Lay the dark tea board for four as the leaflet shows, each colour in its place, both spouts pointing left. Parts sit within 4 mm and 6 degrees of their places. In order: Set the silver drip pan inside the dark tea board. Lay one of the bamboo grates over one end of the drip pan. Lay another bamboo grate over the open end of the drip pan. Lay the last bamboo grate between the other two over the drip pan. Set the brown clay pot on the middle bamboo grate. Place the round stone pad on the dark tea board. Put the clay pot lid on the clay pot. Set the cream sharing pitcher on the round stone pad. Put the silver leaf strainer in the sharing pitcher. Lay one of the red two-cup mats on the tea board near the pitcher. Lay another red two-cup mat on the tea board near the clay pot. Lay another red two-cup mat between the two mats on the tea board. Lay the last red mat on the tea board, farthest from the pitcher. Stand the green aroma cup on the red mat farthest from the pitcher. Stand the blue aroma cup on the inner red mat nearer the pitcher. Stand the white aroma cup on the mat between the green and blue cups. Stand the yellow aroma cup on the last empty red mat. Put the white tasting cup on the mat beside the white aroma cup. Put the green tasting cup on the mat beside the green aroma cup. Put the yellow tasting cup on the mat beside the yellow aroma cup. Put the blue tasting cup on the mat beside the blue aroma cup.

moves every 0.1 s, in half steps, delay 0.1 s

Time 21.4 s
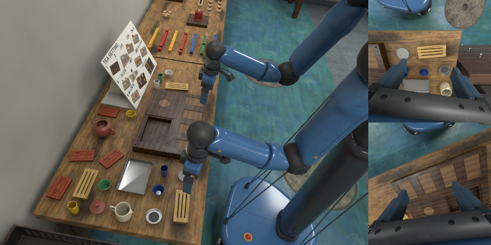C547 R538696475500600500465500406094e616656471 L518696369500600500465500406094e595660368

hold
R508502510
R517508525
R530516546
R544520568
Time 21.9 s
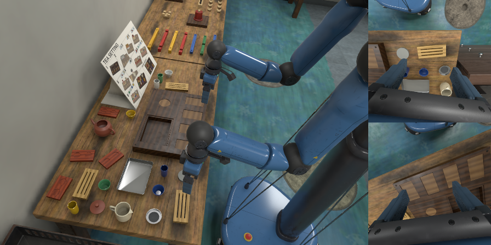C547 R541697479500600500465500406094e618657471 L518696369500600500465500406094e595660368

R553524580
R557528588
R559528590
R559528590
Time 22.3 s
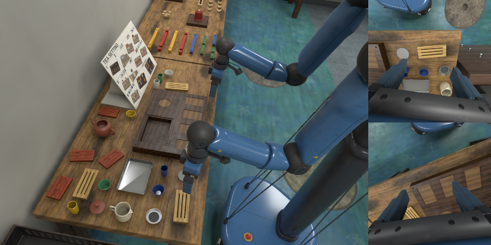C547 R553703497499600500465499406094e627659475 L518696369500600500465500406094e595660368

R557528588
R552526582
R544522568
R533516551
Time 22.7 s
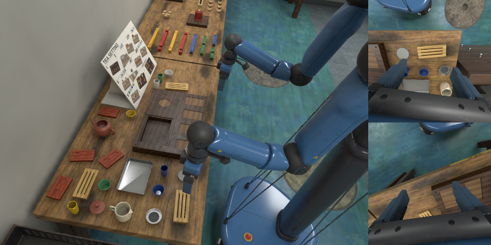C547 R565709516499600500465499406094e634660476 L518696369500600500465500406094e595660368

R520510529
hold
hold
R500498500
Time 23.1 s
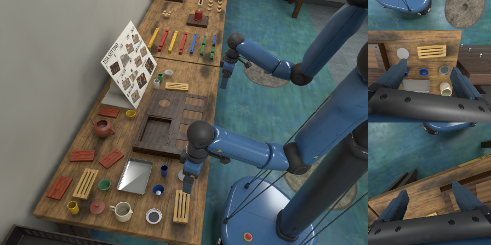C547 R568711521500600500465500406094e635660477 L518696369500600500465500406094e595660368

hold
hold
B504498502
B509496506
B515493510
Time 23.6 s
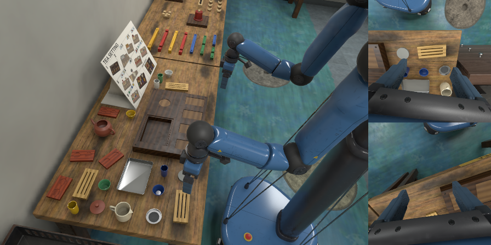C547 R568710521500600500465500406094e634660478 L518696369500600500465500406094e595660368

B521490513
B527488516
B530487518
B533485520
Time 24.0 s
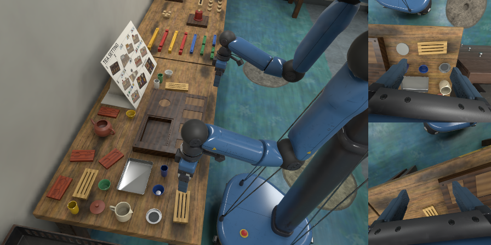C547 R557710525499600500469500405094e625660484 L513696371500600500469500405094e589660373

B535484521
B535484522
B535485522
B534485522
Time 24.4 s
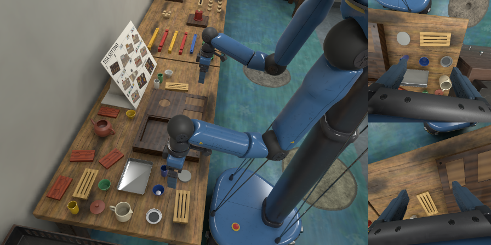C547 R537710531500600500475500403094e608660494 L504696374500600500475500403094e580660381

B532486520
B529487518
B525488515
B520491512
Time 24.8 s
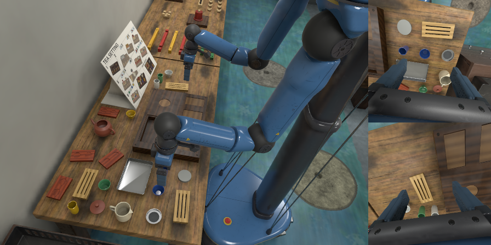C547 R518711535500600500482500402094e592660502 L495696376500600500481500402094e570660388

R502498499500500500500 B515493509
B509496506
hold
hold
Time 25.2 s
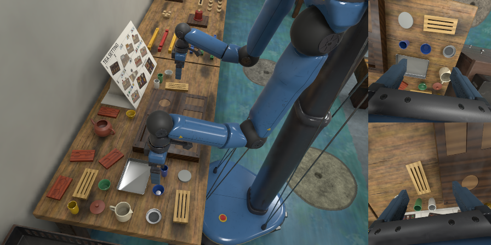C547 R509711536500600500484500401094e583660506 L490696377500600500484500401094e566660391

hold
hold
hold
hold
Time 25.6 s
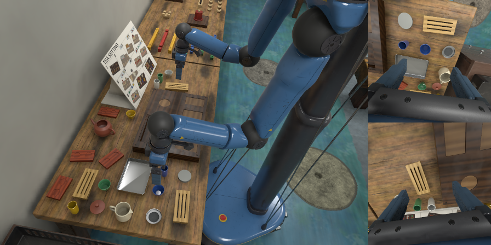C547 R510710536500600500485500401094e583660506 L491696376500600500484500401094e566660391

L490506506500514500483
L483512512500530500500
L475518517500544500500
L470522522500554500500
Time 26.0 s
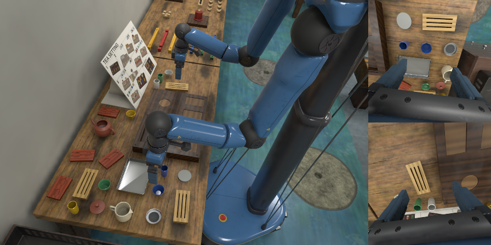C547 R509711536500600500484500401094e583660506 L489697378500600500473500404094e565660391

L465526525500558500500
L463530526500562500500
L463530526500562500500
L465532525500562500500
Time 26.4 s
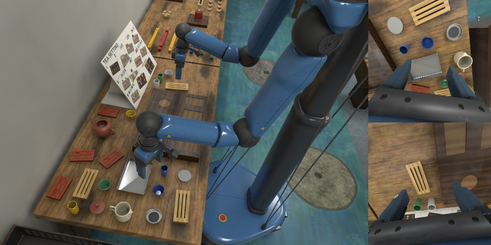C547 R510710536500600500485500401094e583660506 L481703383501600500434500425077e559659392

L463532524501562502500
L465534527501562502500
L463540526500564502500
L463546524500562500500
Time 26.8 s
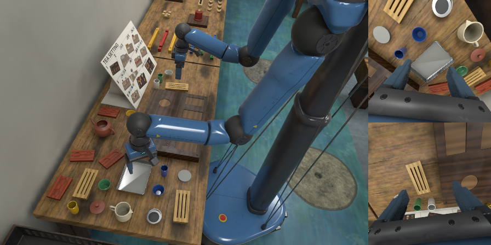C547 R509710536500600500485500401094e583660506 L473711389500600500407500463077e553657393

L465552525500558500500
L468556521500554500500
L480552516501538502500
L490544508501520502500
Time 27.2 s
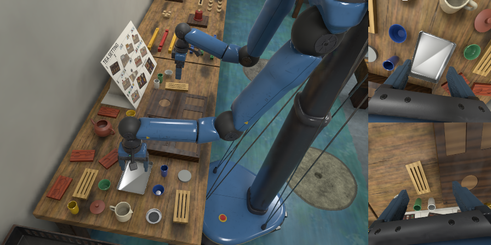C547 R509711536500600500485500401094e583660506 L466722394501600500400501508077e545654394

L498524501
L500506500500502500500
hold
hold
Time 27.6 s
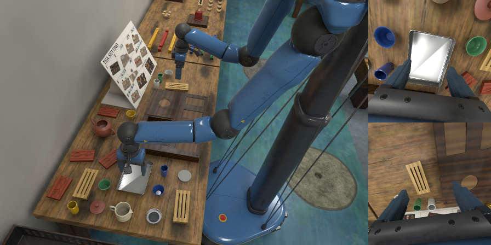C547 R509710536500600500485500401094e583660506 L464729395500600500402500518077e542653394

L502516500
L504538501
L504552501
L502556500
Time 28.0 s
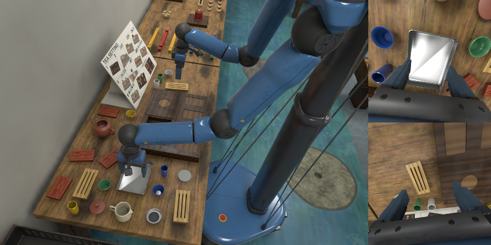C547 R509711536500600500484500401094e583660506 L465733396500600500402500518077e542653394

L502546500
L502528500500500502513
L500514500
hold
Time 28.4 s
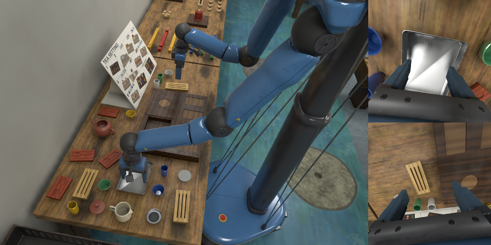C547 R509711536500600500485500401094e583660506 L465743396500600500402500518077e538651395

hold
hold
hold
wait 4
L502498499
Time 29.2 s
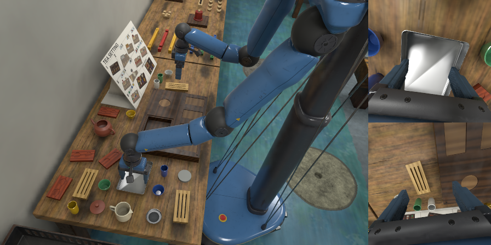C547 R509710536500600500485500401094e583660506 L465743396500600500402500518087e538651395

hold
hold
hold
R496516516500496500476 L500486500
R492536533500492500500 L501470504
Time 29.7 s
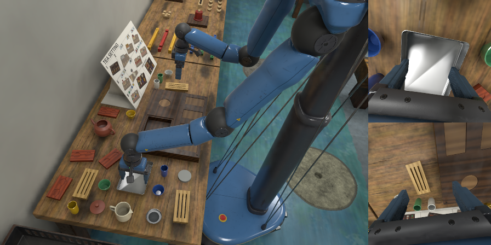C547 R509710536500600500485500401094e583660506 L465743395500600500402500518087e538651394

R489556547500488500500 L506450518
R486568552500488500500 L512436538
R490564541500492500500 L521442569
R497548522502494500500 L527454595
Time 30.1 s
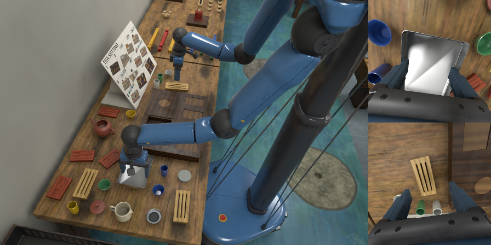C547 R507722545500600500492500400074e578659510 L466733400499600500402499518087e544654396

R498526510 L531470604
L530486598500498498500
L524494580
L520498564
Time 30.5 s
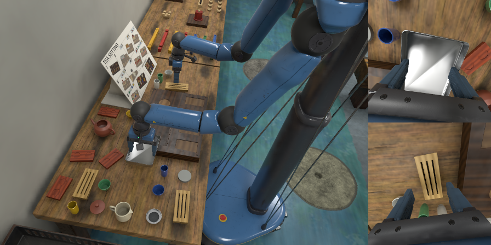C547 R506729548500600500495500400070e576658511 L473726421500600499401500517087e549656402

R500500498 L520500573
L526502590
L530502600
L528504599
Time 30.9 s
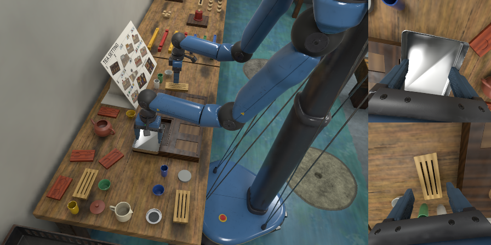C547 R506729548500600501495501400070e576658511 L478727438500600500401500517087e550655407

L522512573
L515518543
L506512518502498500500
hold
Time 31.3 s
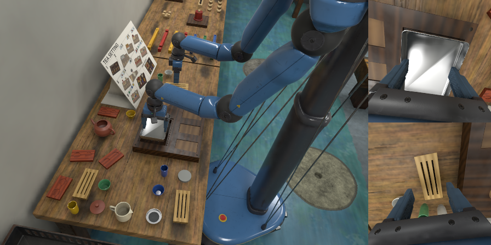C547 R506729548500600500495500400070e576659511 L483729454500600499401500517087e549654413

hold
hold
hold
hold
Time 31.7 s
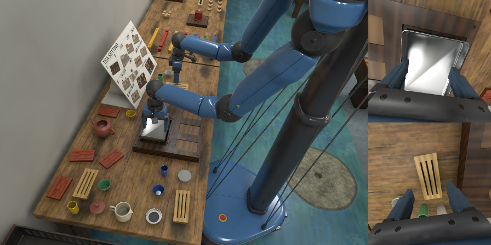C547 R506729548500600501495501400070e576658511 L483730455500600500401500516087e549654413

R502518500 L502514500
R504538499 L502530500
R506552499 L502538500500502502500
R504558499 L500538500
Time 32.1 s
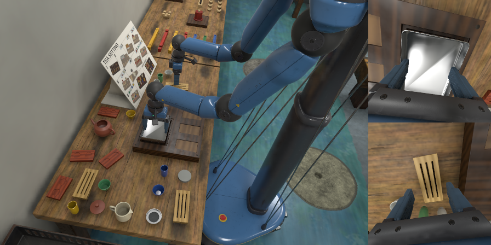C547 R507733548500600500495500400070e576658512 L483733455500600500401500516087e548653414

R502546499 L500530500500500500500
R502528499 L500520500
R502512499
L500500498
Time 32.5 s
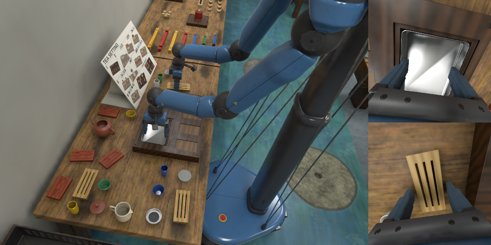C547 R507743548500600500495500400070e574658513 L483741455500600500401500516087e546652415

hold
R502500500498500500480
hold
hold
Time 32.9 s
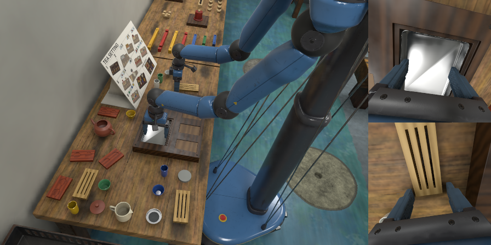C547 R508744548500600500495500400070e574658513 L483741455500600500401500516087e546652415

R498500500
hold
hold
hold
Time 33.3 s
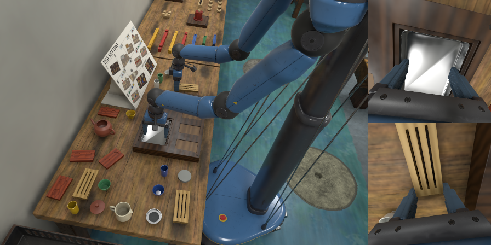C547 R507744548500600500495500400055e573658513 L483741455500600500401500516087e546652415

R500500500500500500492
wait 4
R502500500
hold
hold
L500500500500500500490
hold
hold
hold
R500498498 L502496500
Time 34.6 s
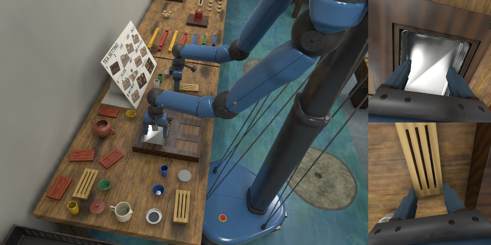C547 R507744548500600500495500400055e574658513 L483741455500600500401500516077e546652415

R500486498 L502488500
R499468496 L500476500
R494446480500502500500 L500460498
R490430456 L505450489500500500493
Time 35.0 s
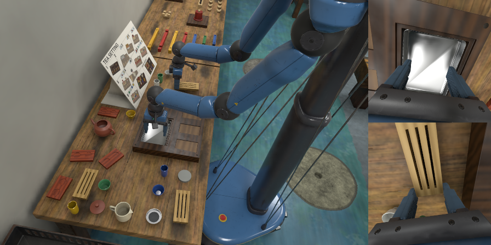C547 R507739547500600500495500400055e575658512 L483737455500600500401500516077e547653415

R479438423500502500500 L513452462
R470456394500504500500 L525460430500498500500
R467470379500506500500 L533472405
R468478375498506500500 L538486392500498500500
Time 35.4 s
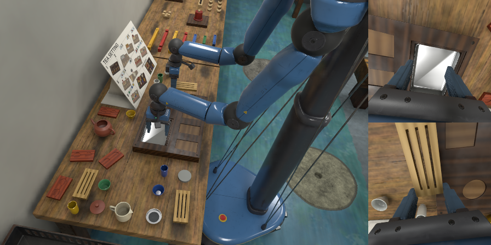C547 R502727528500600500492500400055e578659507 L487727444499600500401499516070e555657408

R465486377498504500500 L539496388499496498500
R464492376498504500500 L539500388499496498500
R464498376498506500500 L539504388
R464502376500506500500 L539506388500498500500
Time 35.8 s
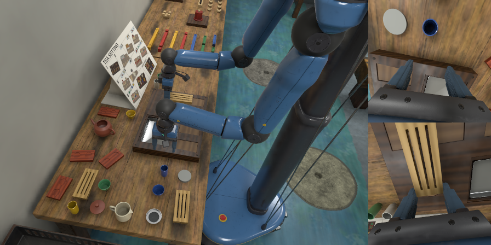C547 R494724501500600500488500401055e575659501 L495726420500600500401500513070e570661397

R465508379500506500500 L539508388500496500500
R469514390498504501500 L539508388
R476524420498502501500 L539508388498498500500
R486528454 L539506388498496500500
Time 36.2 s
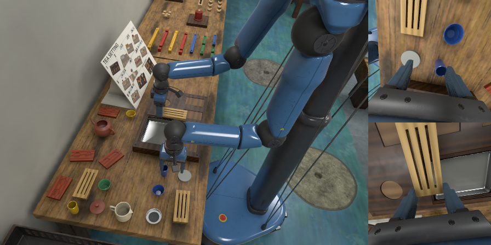C547 R487727476500600500484500401055e565655494 L503727395500600501401500511070e582662394

R494518480 L538506392
L536506402498498500500
L527504422
R500500500500502500500 L519504445
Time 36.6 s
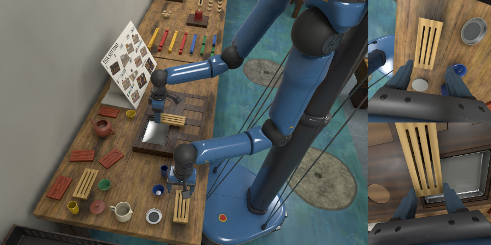C547 R486730472500600500484500401055e562654491 L511728373500600501400500509070e587661396

R500500500 L511504470498498500500
R500500500 L503502488
hold
hold
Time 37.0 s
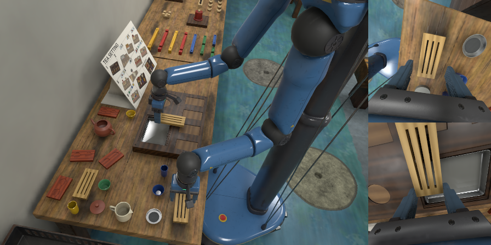C547 R486730472500600500483500401055e562654491 L513729367500600500400500508070e587661397

R485502503
R466504506500498500500
R451504507
R449504508
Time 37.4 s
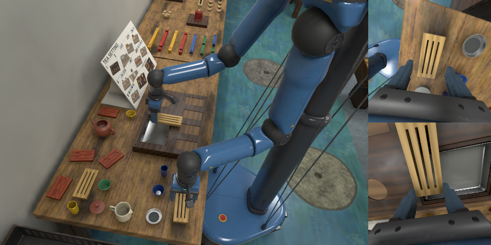C547 R481731473500600500484500401055e557652491 L513729367500600500400500508070e587661396

R453502507498498500500
R462502505
R480500506500500500500
R495498503 L502498500
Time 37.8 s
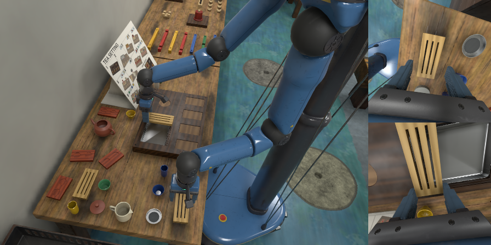C547 R471732474500600499485499401055e545644490 L513729367500600500400500508070e587661396

hold
hold
R500512498 L500518500
R500524498 L500538502
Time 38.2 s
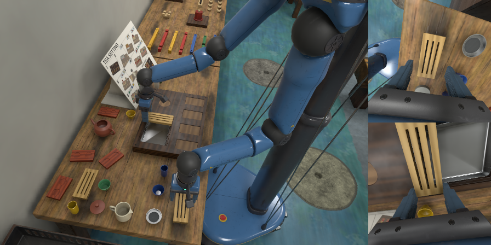C547 R471732474500600499485499401055e544644490 L513729367500600500400500508070e587661397

R500516498 L500554502
R500504500 L500560500
L500546500500502502500
L500528500
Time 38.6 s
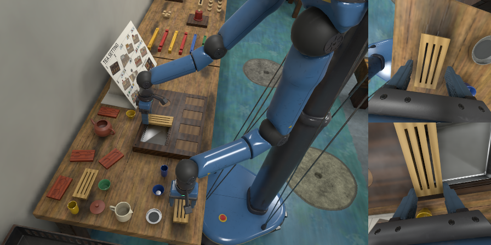C547 R471735474501600499485499401055e542642489 L513741367500600500400500509070e585662396

L502512500
hold
L500500500
L500500500500500500480
L500500500
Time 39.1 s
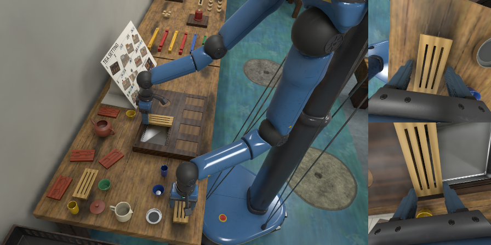C547 R471735474501600499485499401055e542642489 L513744367500600500400500509070e585662396

L500500500
hold
L500500500
hold
hold
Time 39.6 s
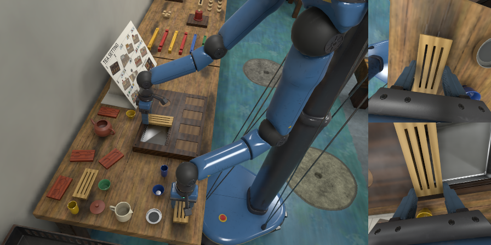C547 R471735474501600499485499401055e542642489 L513744367500600500400500509055e584662395

hold
L500500500500500500492
hold
L500502500
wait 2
R500490500
R498482500
R500486500
hold
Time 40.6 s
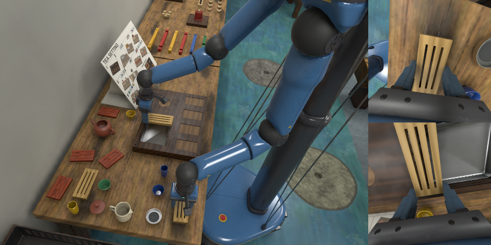C547 R471733474500600499485499401055e543643489 L513744367500600500400500509055e584662395

hold
hold
hold
R498510500501500502500
R498518500501500504500
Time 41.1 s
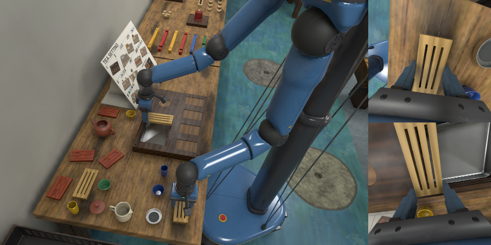C547 R471733474500600499485499401055e544643490 L513744367500600500400500509055e584662395

R500514498
hold
hold
R500502500500500500510
R500502500500500500509
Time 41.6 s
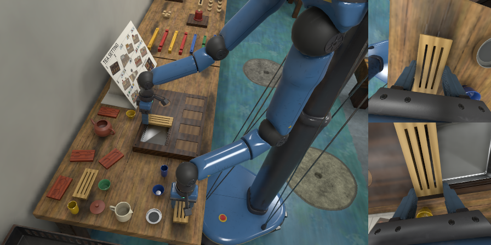C547 R471735474498600500485499401055e543643489 L513744367500600500400500509055e584662395

hold
hold
hold
hold
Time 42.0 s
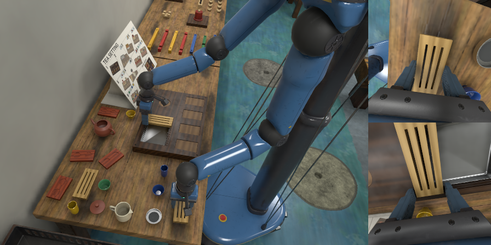C547 R471735474498600500485500401064e543643489 L513744367500600500400500509055e584662395

R500498500 L500500500
R498486500 L500488500
R501472504 L497474503500498500500
R510458527 L491450519500490500500
R522452555 L487434538500480500500
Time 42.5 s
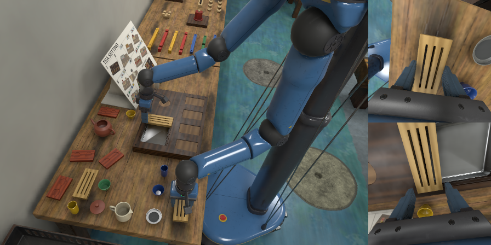C547 R471731475498600500485499401064e546645490 L513740368500600500400500508055e585662396

R534456584 L475438564500464500500
R540468608500500498500 L463452588500450500500
R544478617 L456468600500444500500
R544486619 L453482604502442500500
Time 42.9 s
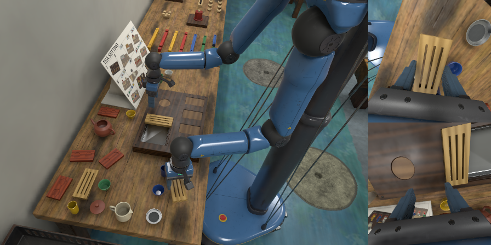C547 R479722495498600500485499401064e558652498 L506728384499600499403499477055e586661395

R544492619500500498500 L454492606502440500500
R544492619 L454498606502440500500
R542492617501500496500 L454502606502440500500
R540494608 L455502604502440500500
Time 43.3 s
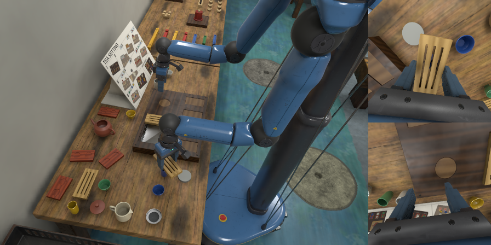C547 R488720521499600499485499401064e567656505 L496726407500600499423499437055e577662394

R533496588 L454504606502440500500
R523498561 L454504606502440500500
R512498529 L456506600502442500500
R502500509 L457508593502448500500
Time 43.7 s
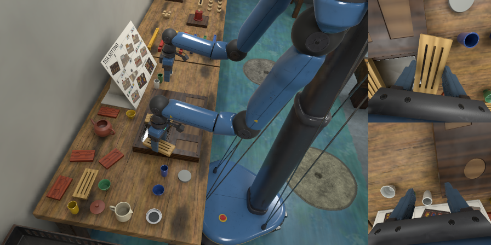C547 R495719538500600499485499401064e570657510 L487727431500600499459499409055e562660401

R500500500 L470514567502462500500
L483518539502476500500
L492512517
hold
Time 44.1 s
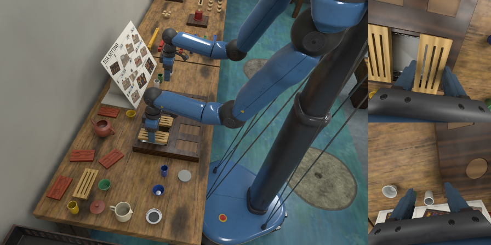C547 R495719538500600500485500401064e570657511 L481731444500600500483500401055e551656408

L500500500
hold
L500500500
L500510500
